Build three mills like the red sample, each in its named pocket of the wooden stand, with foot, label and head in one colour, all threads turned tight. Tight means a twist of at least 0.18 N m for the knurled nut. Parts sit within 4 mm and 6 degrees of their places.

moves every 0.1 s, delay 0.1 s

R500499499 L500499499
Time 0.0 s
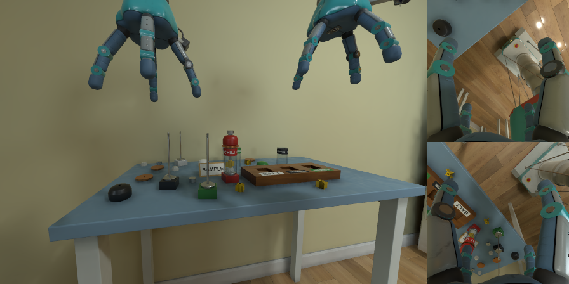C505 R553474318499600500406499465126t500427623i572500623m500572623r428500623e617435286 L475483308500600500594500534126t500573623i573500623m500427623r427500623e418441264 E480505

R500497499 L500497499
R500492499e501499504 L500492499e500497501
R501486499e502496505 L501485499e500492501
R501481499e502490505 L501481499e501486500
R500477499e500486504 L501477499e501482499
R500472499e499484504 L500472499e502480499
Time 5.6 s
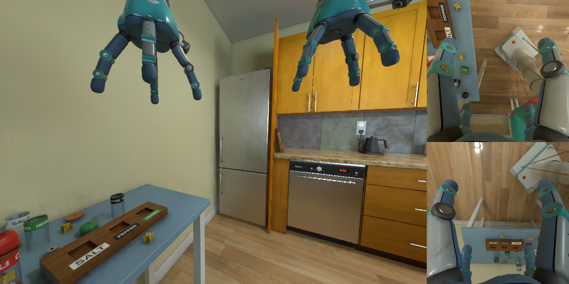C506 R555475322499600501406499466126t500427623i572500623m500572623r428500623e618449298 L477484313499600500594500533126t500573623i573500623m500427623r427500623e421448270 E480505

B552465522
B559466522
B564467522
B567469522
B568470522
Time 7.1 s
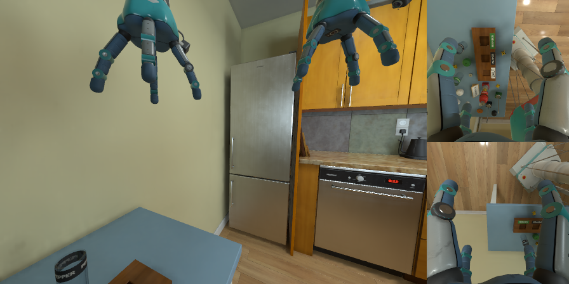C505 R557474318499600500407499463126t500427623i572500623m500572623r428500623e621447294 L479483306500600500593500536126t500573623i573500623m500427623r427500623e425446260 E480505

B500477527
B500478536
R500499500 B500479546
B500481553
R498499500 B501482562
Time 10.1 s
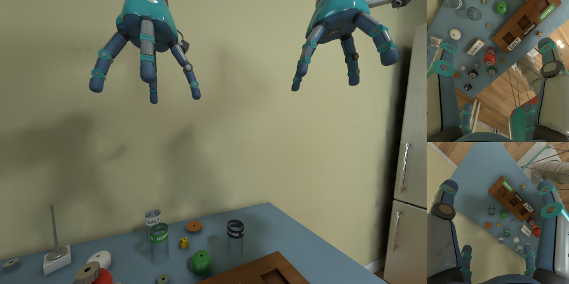C505 R554473318499600500406499465126t500427623i572500623m500572623r428500623e618447295 L476483309500600500594500534126t500573623i573500623m500427623r427500623e421446264 E480506

E520599
E523612
E521604
E516578
hold
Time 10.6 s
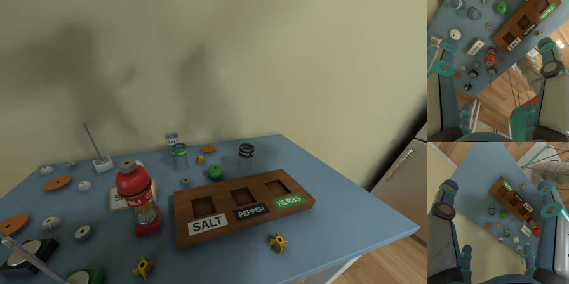C530 R563468313499600500403499474126t500427623i572500623m500572623r428500623e624441284 L485477311500600500597500525126t500573623i573500623m500427623r427500623e426440272 E485530

hold
hold
hold
hold
hold
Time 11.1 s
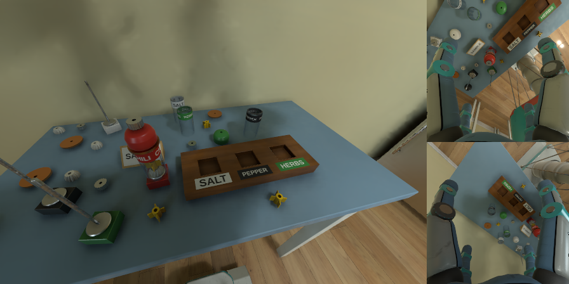C542 R567459313499600500403499477126t500427623i572500623m500572623r428500623e627433281 L488469313500600500598500522126t500573623i573500623m500427623r427500623e428432276 E487542

hold
R504504498t500507500i493500500m500493500r507500500 L497504495t500492500i492500500m500508500r508500500
R507510497500498500500t500512500i488500500m500488500r512500500 L492510490t500488500i488500500m500512500r512500500
R510513496500494500500t500511500i489500500m500489500r511500500 L486517484t500489500i489500500m500511500r511500500
R512515495500489500500t500509499i490500499m500490499r510500499 L482524479t500491499i489500499m500511499r511500499
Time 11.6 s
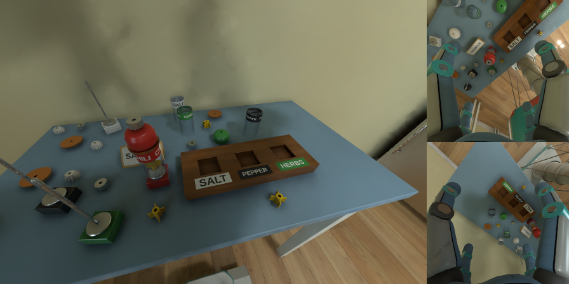C542 R568462313499600500403499476119t500434624i566500624m500566624r434500624e628434280 L487471312500600500598500522118t500566624i566500624m500434624r434500624e425433276 E487542

R514519494500485500500t500506500i490500500m500490500r510500500 L478530475t500494500i489500500m500511500r511500500
R516522494500483500500t500505500i489500500m500489500r511500500 L476532473t500495500i489500500m500511500r511500500
R516523494500483500500t500505500i488500500m500488500r512500500 L475533472t500495500i488500500m500512500r512500500
R516523494500483500500t500506500i489500500m500489500r511500500 L475533472t500494500i488500500m500512500r512500500
R516522494500482500500t500508500i489500500m500489500r511500500 L475533472t500492500i488500500m500512500r512500500
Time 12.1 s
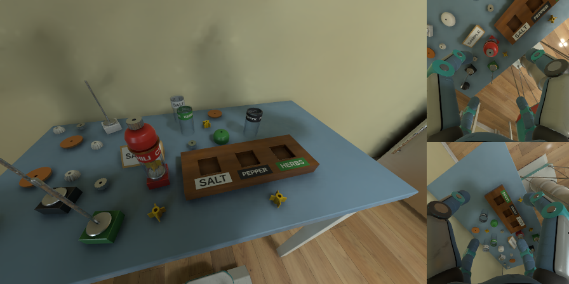C542 R576473310499600500413499452092t500445623i550500623m500550623r450500623e635438272 L475487299500600500598500522091t500555623i550500623m500450623r450500623e407440274 E487542

R516522494500482500500t500508500i488500500m500488500r512500500 L476533472t500491500i488500500m500512500r512500500
R516523494500482500500t500509500i488500500m500488500r512500500 L476534472t500491500i488500500m500512500r512500500
R516524494500482500500t500508500i495500500m500495500r505500500 L476534472t500492500i488500500m500512500r512500500
R515524495500482500500t500511500i495500500m500495500r505500500 L476535473t500488500i489500500m500511500r511500500
R513524495500483500500t500509500i499500500m500499500r501500500 L478535475t500488500i494500500m500506500r506500500
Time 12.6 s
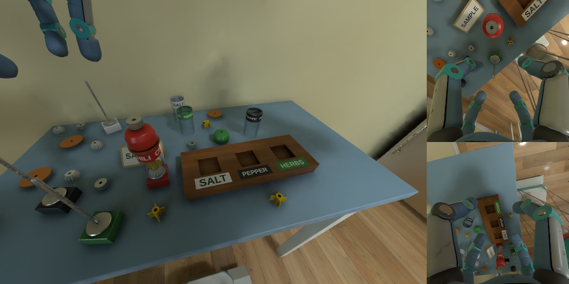C542 R584486308499600500433499425064t500457623i535500624m500535624r465500624e641440262 L461506284500600500598500522062t500543623i533500623m500467623r467500623e391450267 E487542

R511523496500483500500t500506499i487500497m500487497r513500497 L480535477t500488500i495500500m500505500r505500500
R509522497500485500500t500503500i498500500m500498500r502500500 L483532480t500496499i497500499m500503499r503500499e485516488
R505517498500489500500t500506499i492500498m500492498r508500498 L488525487t500493498i487500496m500513496r513500496
R503511498500493500500t500503500i504500501m500504501r496500501 L494517493t500496500i499500500m500501500r501500500
R501504499500496500500 L498509497t500495499i494500498m500506498r506500498
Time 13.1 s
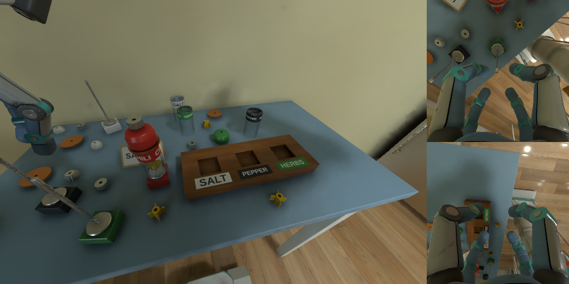C542 R590498307500600500455499410049t500466623i528500623m500528623r472500623e643441257 L452523274500600500598500522041t500530623i525500623m500475623r475500623e381459260 E487542

Lt500489496i488500494m500512494r512500494
Lt500499500i501500500m500499500r499500500
Lt500501502i507500503m500493503r493500503
Lt500505503
hold
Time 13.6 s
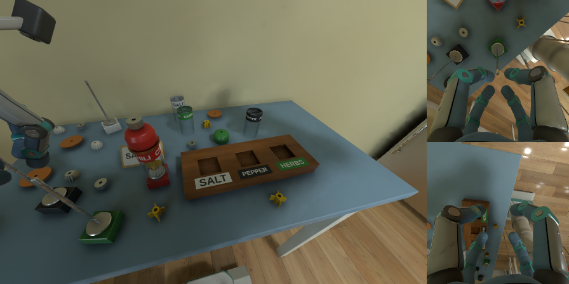C542 R590500306500600499460499408049t500469623i531500623m500531623r469500623e643441257 L451527273500600500598500522027t500523622i518500621m500482621r482500621e380461260 E487542

L500498499
R500498499 L500497499
Li501500500m500499500r499500500
hold
hold
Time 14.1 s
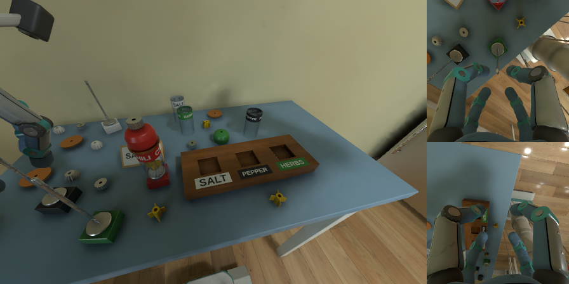C542 R590500306500600499460499408049t500469623i531500623m500531623r469500623e643441257 L451526273500600500598500522036t500525623i524500623m500476623r476500623e380460260 E487542

L500507500
L500516500
L500523500
L500526499
L500521499
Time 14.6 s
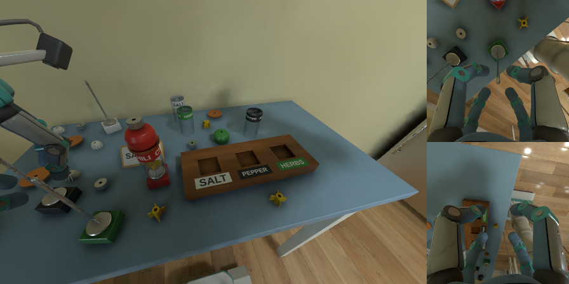C542 R590500306500600500460499408049t500469623i531500623m500531623r469500623e643441257 L451534273500600500598500522036t500525623i525500623m500475623r475500623e381465260 E487542

L500513499
L500506499
hold
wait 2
Lt500495500i494500500m500506500r506500500
hold
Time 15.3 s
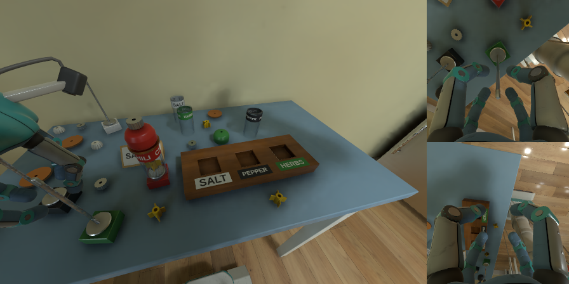C542 R590500306500600500460499408049t500469623i531500623m500531623r469500623e643441257 L451540273500600500598500522036t500525623i525500623m500475623r475500623e381470261 E487542

Lt500495500
L500499500t500495500i494500500m500506500r506500500
Lt500495500i494500500m500506500r506500500
Lt500495500i494500500m500506500r506500500
Lt500495500i494500500m500506500r506500500
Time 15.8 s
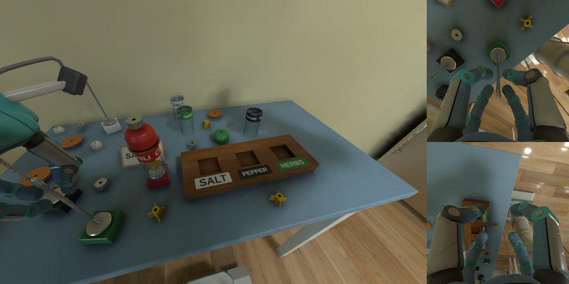C542 R590500306500600499460499408049t500469623i531500623m500531623r469500623e643441257 L451540273500600500598500522021t500517623i517500624m500483624r483500624e381470261 E487542

Lt500495500i494500500m500506500r506500500
Lt500495499i494500499m500506499r506500499
Lt500495500i493500499m500507499r507500499
Lt500495500i494500499m500506499r506500499
Lt500496500i495500500m500506500r504500500
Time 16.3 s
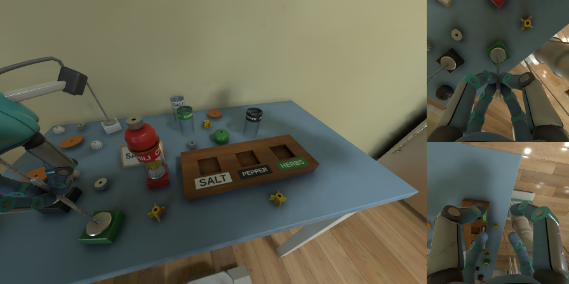C542 R590500306500600499460499408049t500469623i531500623m500531623r469500623e643441257 L451540273500600500598500522006t500510623i509500623m500491623r491500623e381470261 E487542

Lt500499500i498500499m500502499r503500499
L500498499t500495496i490500494m500510494r510500494
L500492499t500490493i483500489m500517488r517500488
L500483500t500486491i479500486m500520486r521500486
L500471500t500487492
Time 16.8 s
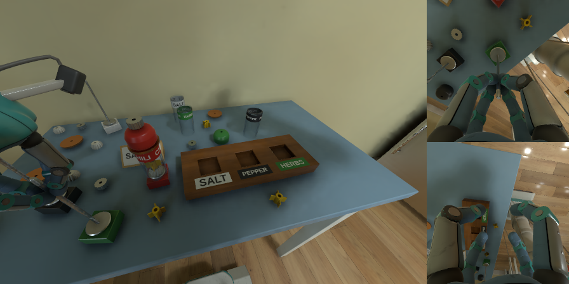C542 R590500306500600499460499408049t500469623i531500623m500531623r469500623e643441257 L451538273500600500598500522001t500508623i507500623m500494623r493500623e381469260 E487542

L500461499r519500487e499471498
L500452499i481500487m500518488
L501448500
L500447499
L500446499500500500500
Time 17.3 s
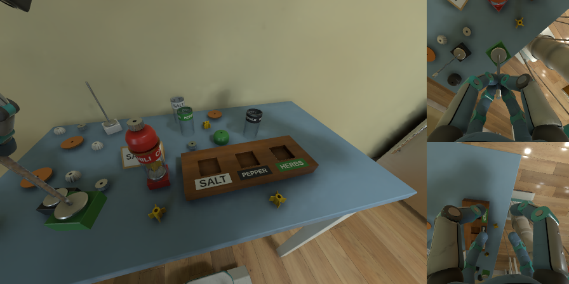C542 R590500306500600499460499408049t500469623i531500623m500531623r469500623e643441257 L451518273500600500598500522000t500508623i506500623m500494623r493500623e380455259 E487542

L500446500
L500446500
L500449499
L500455499e504476491
L500469499
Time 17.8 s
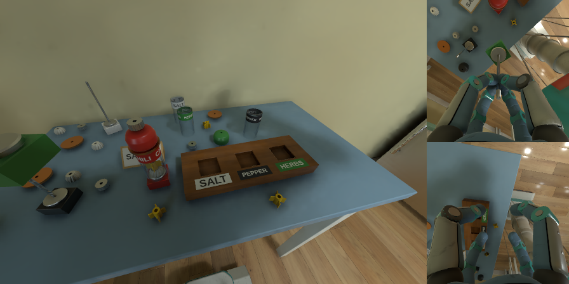C542 R590500306500600499460499408049t500469623i531500623m500531623r469500623e643441257 L451493273500600500598500522000t500508623i506500623m500494623r493500623e380440254 E487542

L501484499
L500494500
hold
hold
hold
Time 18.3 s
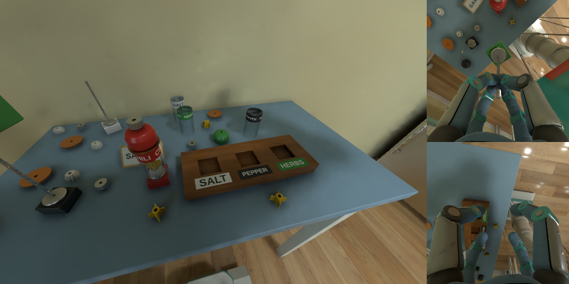C542 R590500306500600500460499408049t500469623i531500623m500531623r469500623e643441257 L451481273500600500598500522000t500508623i506500623m500494623r493500623e381435252 E487542

hold
hold
hold
hold
B500500497
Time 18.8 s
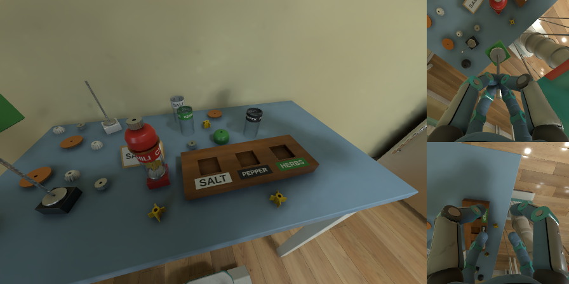C542 R590500306500600499460499408049t500469623i532500623m500531623r469500623e643441257 L451481273500600500598500522000t500508623i506500623m500494623r493500623e381435252 E487542

B500500488
Li480501486r519501487 B500500473
R501499498 B500499458
R502499498 L502498499 B500498447
Li481501486r519501487 B500497439
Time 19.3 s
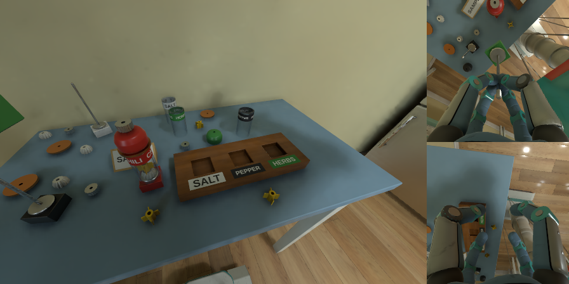C542 R591500303500600500458499409049t500469623i532500623m500531623r468500623e643441253 L451482273500600500598500520000t500508623i506500623m500494623r493500623e381435255 E487542

R501499500 L501499501i481501486r519501487 B500496431
Li481501486r519501487 B500495426
Li481501487r519501487 B501492425
Li481501487r519501487 B501490427
Li481501487r519501487 B501488432
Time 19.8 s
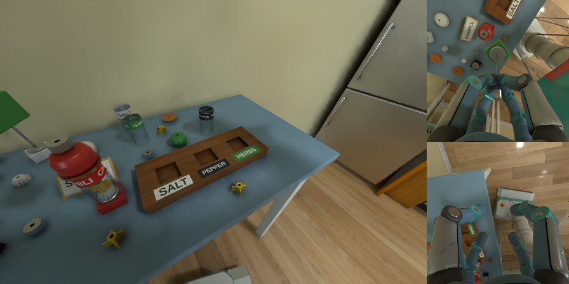C542 R590500310500600500461499408049t500469623i532500623m500531623r468500623e644441257 L451482276500600500597500523000t500508623i506500622m500494623r493500623e383435260 E487542

L500499500i481501487r519501487 B500487440
Li481501487r519501487 B501484449
Li481501487r519501487 B502483458
Li481501487r519501487 B503482470
R500499502 Li481502487r519502487 B503481486
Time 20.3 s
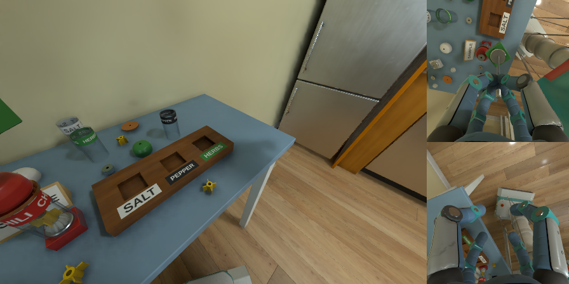C542 R589500304500600500458500409049t500469623i532500623m500531623r468500623e640441253 L449482275500600500598500519000t500508623i506500623m500494623r493500623e379435257 E487542

L499498499i481502487r519502487
R499498499 Li481502487r519502487
Li481502487r519502487
Li481502487r519502487
L499499500i481502487r519502487
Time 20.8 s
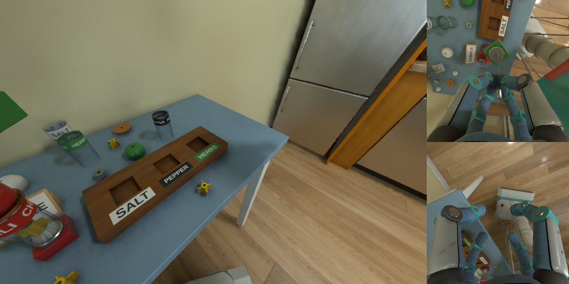C542 R588500305500600500459499409049t500469623i532500623m500531623r468500623e640441255 L448481274500600500598500521000t500508623i506500623m500494623r493500623e378435255 E487542

Li481502487r519502487
Li481502487r519502487
Li481502487r519502487
Li481502487r519502487
Li481502487r519502487 B500500500
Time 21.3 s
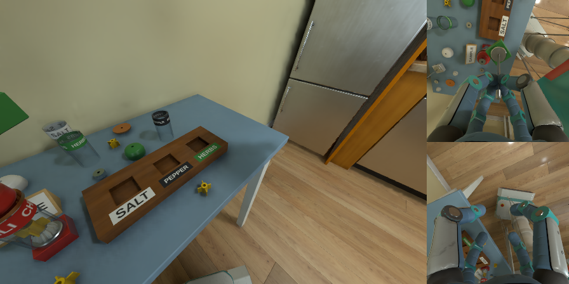C542 R588500305500600500459499409049t500469623i532500623m500531623r468500623e640441255 L448482274500600500598500521000t500508623i506500623m500494623r493500623e378435254 E487542

L501499500i481502487r519502487
L503500500i481502487r519502487
L505503506i481502487r519502487
L508507512i481502487r519502487
L512510516500497500500i481502487r519502487
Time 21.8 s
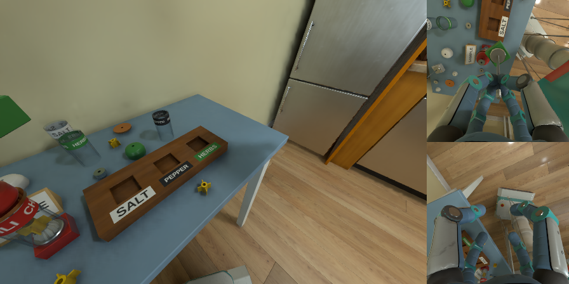C542 R587500306500600500459500409049t500469623i532500623m500531623r468500623e639441256 L449483275500600500598500521000t500508623i506500623m500494623r493500623e379435256 E487542

L516513519500492500500i481502488r519502487
L520517523500489500500i481502488r519502487
L522520528500487500500i481502487r519502487
L524522532501486500500i481502487r519502487
L526523533501486500500i481502487r519502487
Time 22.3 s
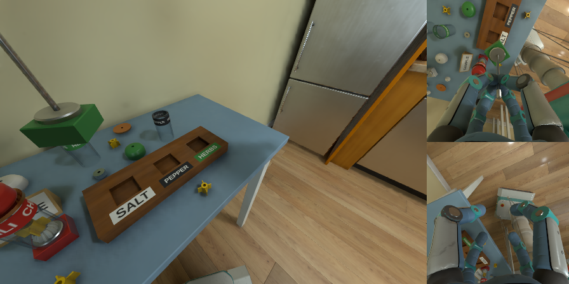C542 R587500306500600500459499409049t500469623i532500623m500531623r468500623e640441255 L458491287500600499594500535000t500508623i507500623m500494623r493500623e388440266 E487542

L526524533500486500500i481502487r519502487
L526524533500486500500i481503487r519503487
L526524533501486500500i481503487r519503487
L526525533501486500500i481503487r519503487
L525526532501486499500i481503487r519503487
